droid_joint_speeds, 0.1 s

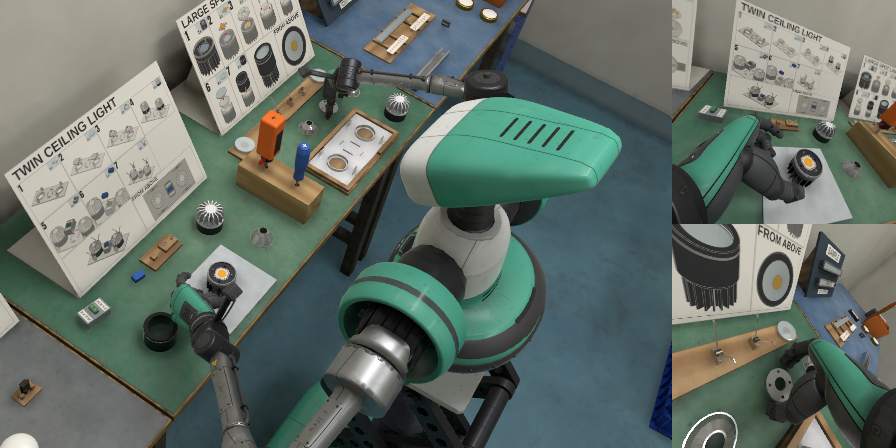R joints 62 65 -75 76 41 -63 86, 542 -530 14, 1 -1 -100, 50 -86 1, 64, tips 14 7 124, 23 86 126, 7 86 125, -10 41 66, -21 39 60. L joints 7 79 -38 126 11 -8 116, 418 156 83, 12 -81 -57, -99 -14 -1, 55, tips 15 1 124, 15 -94 125, 6 -44 74, -10 -40 66, -22 -39 59. Torso joints 270. Base. Camera -48 891 1384, 20 -61 -77, -84 -51 18

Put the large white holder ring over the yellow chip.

[0.01, 0.00, 0.01, 0.01, 0.00, -0.01, 0.00, 0.44, 0.000, 0.025, -0.001, 0.000, -0.021, 0.000, 0.000, -0.026, -0.001, 0.000, 0.000, 0.000, 0.000, 0.000, 0.000, -0.01, 0.00, 0.01, 0.00, 0.00, 0.00, 0.00, 0.43, 0.000, 0.000, 0.000, 0.000, 0.000, 0.000, 0.000, 0.000, 0.000, 0.000, 0.000, 0.000, 0.000, 0.000, 0.000, 0.000, 0.000, 0.000, 0.00]
